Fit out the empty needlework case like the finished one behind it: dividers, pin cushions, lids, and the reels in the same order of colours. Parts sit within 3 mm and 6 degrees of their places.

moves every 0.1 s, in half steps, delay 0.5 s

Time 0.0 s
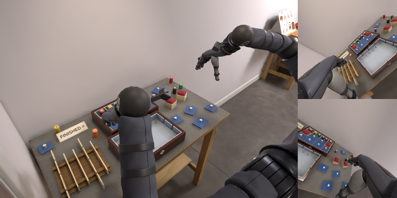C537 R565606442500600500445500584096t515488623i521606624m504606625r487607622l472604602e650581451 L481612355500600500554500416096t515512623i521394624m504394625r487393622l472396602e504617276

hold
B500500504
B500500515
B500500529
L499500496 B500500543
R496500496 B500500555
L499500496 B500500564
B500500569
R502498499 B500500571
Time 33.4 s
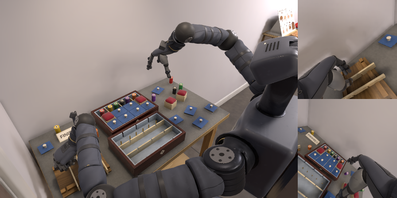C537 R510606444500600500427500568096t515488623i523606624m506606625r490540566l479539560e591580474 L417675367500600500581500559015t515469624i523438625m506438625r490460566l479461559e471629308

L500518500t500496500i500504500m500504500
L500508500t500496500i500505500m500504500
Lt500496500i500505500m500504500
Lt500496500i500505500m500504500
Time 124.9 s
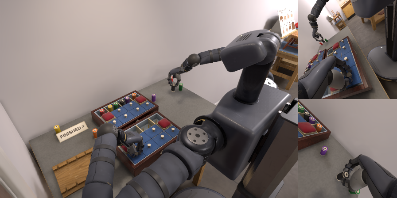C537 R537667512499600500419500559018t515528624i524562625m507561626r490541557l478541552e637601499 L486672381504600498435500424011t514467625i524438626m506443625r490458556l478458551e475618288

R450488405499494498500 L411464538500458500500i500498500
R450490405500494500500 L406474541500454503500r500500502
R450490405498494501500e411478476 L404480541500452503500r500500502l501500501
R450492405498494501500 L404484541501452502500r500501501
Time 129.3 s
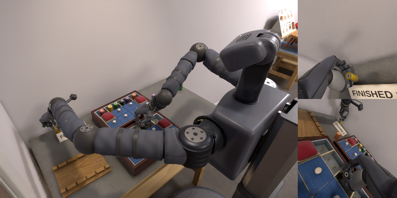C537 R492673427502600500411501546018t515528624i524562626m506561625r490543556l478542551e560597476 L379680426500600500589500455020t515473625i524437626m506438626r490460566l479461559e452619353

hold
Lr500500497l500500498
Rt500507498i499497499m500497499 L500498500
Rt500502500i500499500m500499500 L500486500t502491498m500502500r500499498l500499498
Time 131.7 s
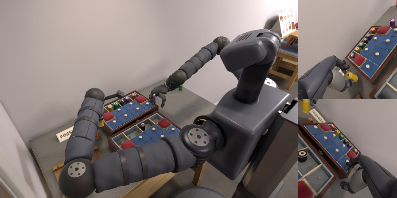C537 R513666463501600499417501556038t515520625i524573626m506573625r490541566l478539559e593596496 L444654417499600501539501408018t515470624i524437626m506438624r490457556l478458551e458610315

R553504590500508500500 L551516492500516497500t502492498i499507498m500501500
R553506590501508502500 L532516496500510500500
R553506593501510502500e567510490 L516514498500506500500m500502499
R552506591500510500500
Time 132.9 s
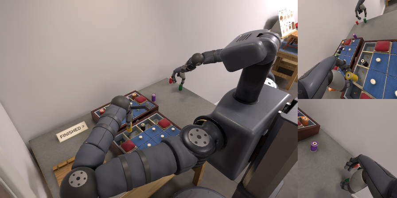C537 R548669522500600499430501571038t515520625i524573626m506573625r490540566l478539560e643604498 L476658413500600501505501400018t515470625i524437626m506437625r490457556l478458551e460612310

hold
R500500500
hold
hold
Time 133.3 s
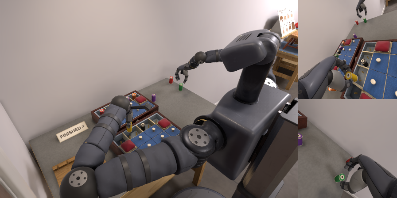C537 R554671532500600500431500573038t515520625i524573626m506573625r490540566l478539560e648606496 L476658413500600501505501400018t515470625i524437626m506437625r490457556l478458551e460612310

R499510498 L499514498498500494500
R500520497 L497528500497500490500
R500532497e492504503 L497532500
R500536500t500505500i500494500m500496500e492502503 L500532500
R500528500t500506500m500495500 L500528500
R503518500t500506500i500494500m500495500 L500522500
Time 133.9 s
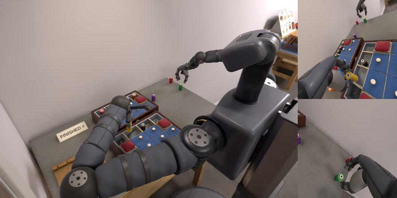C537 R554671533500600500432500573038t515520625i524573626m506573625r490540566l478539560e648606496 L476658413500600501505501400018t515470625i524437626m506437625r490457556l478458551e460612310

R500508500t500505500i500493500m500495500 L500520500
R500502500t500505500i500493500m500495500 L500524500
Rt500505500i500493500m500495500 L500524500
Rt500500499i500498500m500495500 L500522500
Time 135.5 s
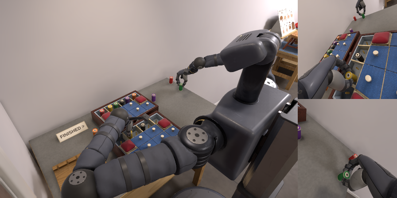C537 R554680533500600500432500573018t515529624i524561626m506563625r490540562l479539556e647608497 L476673413505600500505499400018t515470625i524437626m506438625r490457556l478458551e459615311

R496468495 L500500500500502500500t500501500i500499500m500499500
R484450475500498500500 Lt500502500i500498500m500498500
R469440451500494500500r500501499l500501499 Lt500503500i500496500m500496500
R456444430500490500500 Lt500504500i500495500m500495500
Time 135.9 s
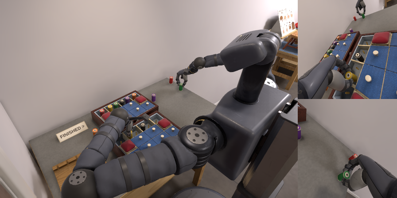C537 R554680533500600500432500573018t515529624i525561626m506563625r490540559l479540553e647608497 L476673413505600500505499400018t515470625i524437626m506438625r490457556l478458551e459615311

R450454418500488500500 L499496498t500507500i500491500m500492500r500502504l501502503
R445464411500488500500r499502499e459470508 L493490500i499494500r500501504l500501503
R444470410499488498500t501512497i499493498 L481484504500502500500r500502507l500501504
R444476410499488498500 L459478508501504502500
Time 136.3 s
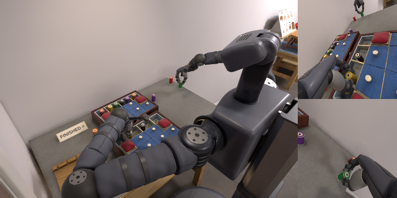C537 R552672529500600500431500572018t515529624i524561626m506563625r490541557l478541551e647606497 L476673413505600500505499400022t515473625i524435626m506436625r490457556l478458551e459615311

R441480409500488500500 L437476512501508502500m500499501r500500503l501502504
R441482409500488500500 L419478515500510503500r500500502e495488514
R443484408498488501500 L409482517500510503500r500500502l501501503e491488521
R441486407498488501500e422472495 L405486515500510503500r500500502e489494525
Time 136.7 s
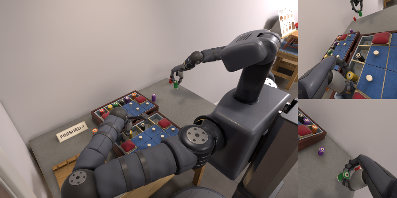C537 R542663513499600500426499567018t515529624i524561626m506563625r490542556l478542551e641601498 L475672413505600500504499400036t515479625i524427626m506429625r490459559l478459553e459615310

R441486407500488500500e413472489 L406492514501510504500e486498528
R441488407500488500500e413476487 L412498515501508504500r500500501
R443492408498486501500 L421506513501508504500
R443492408498486501500 L439514512501506502500
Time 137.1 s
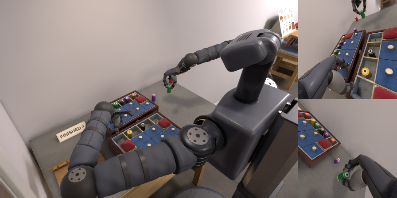C537 R528658491500600500419500559018t515530624i525561626m506563625r490543556l478542550e627595500 L460667416503600500498500400038t515480625i523427626m506427626r490460564l479461558e459613312

R443492408500488500500 L457518509501504502500
R443494405500488500500 L475518503
R443496405500488500500 L490514500
R443500405498488501500e412494451 L497508500
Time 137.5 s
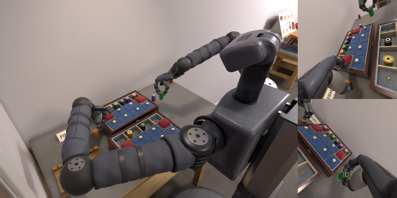C537 R515655470500600500414500551018t515530624i525561626m506563625r490543556l478542550e608590498 L440666419501600499491500400038t515480625i523427626m506427626r490459566l479461559e456613318

R443502408498488501500
R445504411500488500500
R450508418500488500500 L502500499500502500500
R458510432500490503500
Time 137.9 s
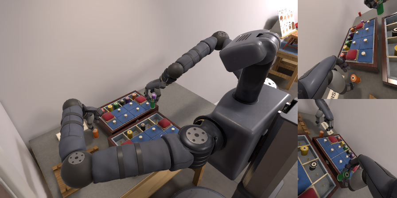C537 R504654452500600500410500543018t515530624i525561626m506563625r490543556l478542550e588587491 L432669421501600500489500401038t515480625i523427626m506427626r490460566l479461559e454614324

R467514448500492503500e458522469
R481514467e471532484
R491514484e484528495
R496508495e493518500
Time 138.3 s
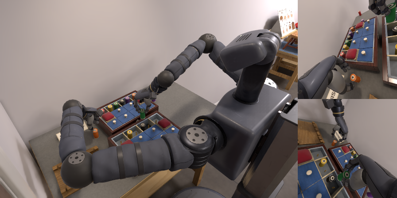C537 R490655429501600500406501534018t515530624i525561626m506563625r490543556l478542550e570587480 L431670421500600500488500401038t515480625i523427626m506427626r490460566l479461559e454614324

hold
hold
L500500500
hold
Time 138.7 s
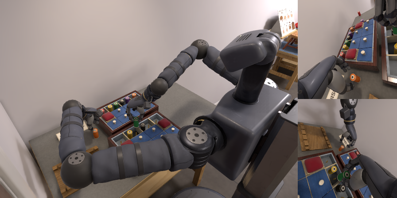C537 R484657419500600500404500530018t515530624i525561626m506563625r490543556l478542550e560592473 L431671420500600500488500401038t515480625i523427626m506427626r490460566l479461559e454614324

hold
R501512502499500498500e499524508 L500510503
R501526502496498498500e499548516 L500522503
R500532503e499556516 L500532503
R500532503e498554511 L500538503t500495500i500506500m500505500
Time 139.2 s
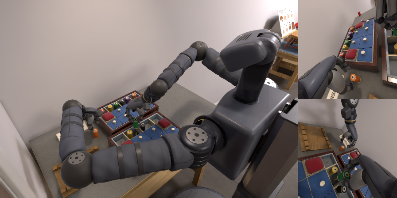C537 R483658419499600500404500530018t515530624i525561626m506563625r490543556l478542550e559594473 L431671421500600500488500401038t515480625i523427626m506427626r490460566l479461559e454614324

R502528499e498546507 L500530500t500494500m500506500
R500522497e497538502 L502518499t500494500i500507500m500506500
R502522499e500532503 L500508500t500494500i500507500m500506500
R503524500e500534503 Lt500495500i500507500m500506500e500496500
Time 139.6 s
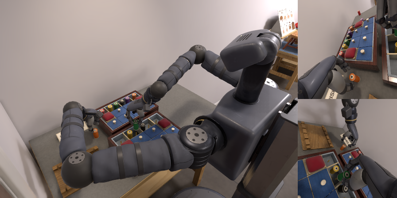C537 R483661419500600498404501529018t515530624i525561626m506563625r490543556l478542550e559599474 L431673421500600500488500401038t515480625i523427626m506427626r490460566l479461559e454615324

R501524502t503512497m500494498e500536503 Lt500495499i500507499m500506499
R500522500e498528501 Lt500500499i500502499m500506499
R500518500e500528500 Lt500495499i500504499m500502499e501506502
R500510500e499522498 Lt501489498i499505499m500502499r500500498l500500499
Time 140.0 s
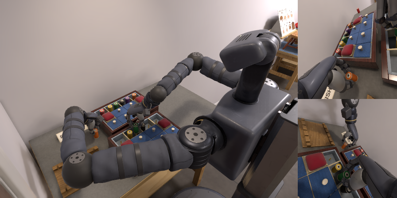C537 R483668419500600498404501529018t515530624i525561626m506563625r490543556l478542550e558609476 L431679421500600500488500401025t515474625i523434626m506433626r490460566l479461559e454617325

Re500512500 Lt501487498m500502499r500500497l500500497e501496502
R502500499 Lt501489497i499506498m500504498r500500497l501500497
Rt500512497m499496498 Lr500500497
Lt501491498r500500497l501499498
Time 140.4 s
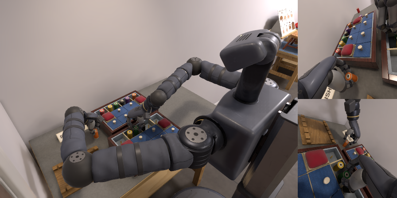C537 R483673419500600498404501529017t516529624i525561626m506563625r490543556l478542550e558616476 L431680421500600500488500401020t515474625i524438626m506439626r490460566l479461559e454617325

Lr500500497l500500498
hold
Lr500500497l500500498
hold
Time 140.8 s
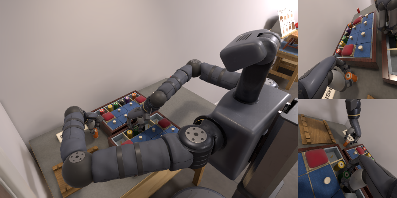C537 R483673419500600498404501529017t517529624i525561626m506562625r490543556l478542550e558619476 L431679421500600500488500401018t515471625i524438626m506438626r490460563l479461557e454616325

Rt500509498i499495499m500496499
R500500500500502500500t500503500i499498500m500499500 Lm500503499r500499498l500499499
Rt500499500i500501500m500501500
R500500500500502500500t500498500i500502500m500502500
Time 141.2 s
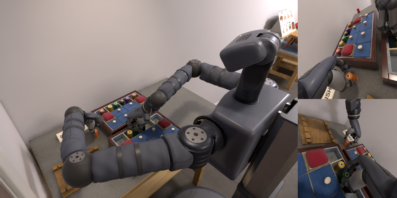C537 R483674419500600498404501529017t516530624i525561626m505563625r490543556l478542550e558619476 L431680421500600500488500401018t515472625i524439626m506438625r490460560l479461554e454617325

Rt500497500i500504500m500503500 Lr499499499l500499499
R500498500t500496500i500504500m500504500 Lt502489497
R501496502t500493499i500511499m500508500r500498504l500499504 L502498499
R502486503l500499503 L502486499
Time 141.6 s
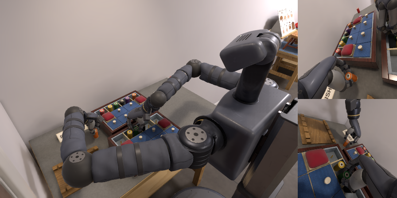C537 R483674419500600498404501530019t516529625i524561626m505563625r490543556l478542550e558619476 L431680421500600500488500401018t515472625i524439626m506438625r490459558l479460552e454617325

R505474511500502500500t500497500i499506500m501504500r500498507l501498505 L501472502i499507498m500504498r500499499
R515462534500506500500m501502500r500500504l500500503 L504452502
R524456557500508500500r500500504l500500503 L512434503t501489497
R532458578500510500500l500500503 L533422508i498507498
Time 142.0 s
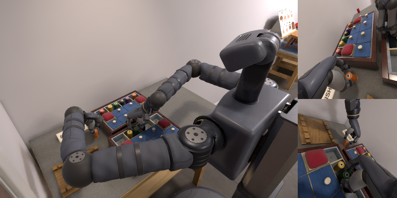C537 R483673419500600498405501530027t515525625i525566626m505567625r490543556l478542551e558619476 L431680421500600500488500401018t515471625i524438626m506438625r490458556l478459551e454617325

R538466589500512500500r500500502l501500502 L555422514
R539474593500514500500r500500502 L574434520t501488497i498508498
R539480593500514500500l501500501 L587450523m500505499e501474504
R539482593502514499500r500499501 L593466526t502487496
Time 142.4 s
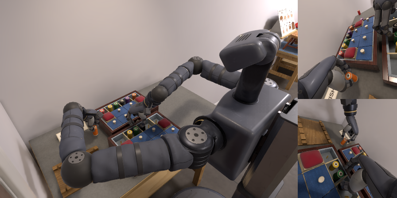C537 R485667424500600498406501533038t515520624i524574626m506573625r490541563l478540556e560616479 L431672421501600500488500401018t515471625i525438626m507438625r490457556l478459551e454615325

R538486596502514499500l500499501 L598478525
R540490595500514500500 L601486526t502487497m499505498
R540492595500514500500 L602492527
R538492596502514499500 L602498527e495478541
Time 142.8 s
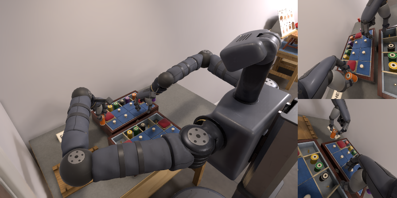C537 R493660443500600498409501542038t515520625i524573626m506574625r490541565l478540558e573612489 L444657425500600500488500401018t515471624i524438626m507438625r490457556l478459551e455611323

R538494596502514499500 L602502527
R540496595500514500500 L601506526
R541498596500514500500 L599510527
R539500598502514499500 L595514525
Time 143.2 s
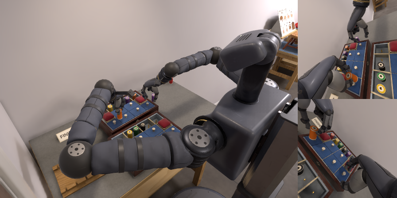C537 R502657464500600498414501551038t515520625i524573626m506574625r490540566l478539560e589610497 L466652430500600500488500401018t516471624i524438626m506438626r490457556l478459551e454607326

R538502596502514499500 L587516523e501488569
R540504595500514500500 L570516518e505486561
R540506595500514500500 L554514513
R539506593503514500500 L536512508
